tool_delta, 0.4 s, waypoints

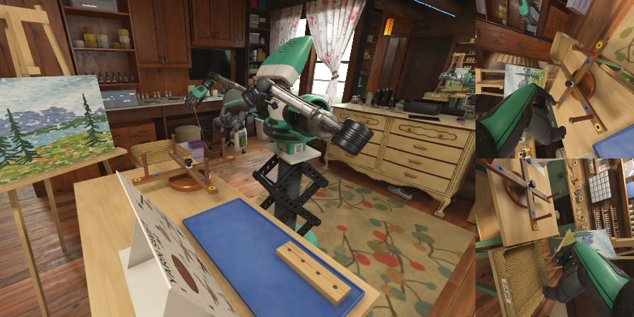R -266 257 1406, -47 86 18, -38 -1 -93, 53, tips 15 13 124, 21 80 126, 4 81 125, -12 81 122, -27 83 109. L -38 247 861, -43 84 -34, 61 -1 -79, 32, tips 15 -15 124, 15 -79 125, 6 -44 74, -10 -40 66, -22 -39 60. Base. Camera 536, 0 39 92, 100 -1 0

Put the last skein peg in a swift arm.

done
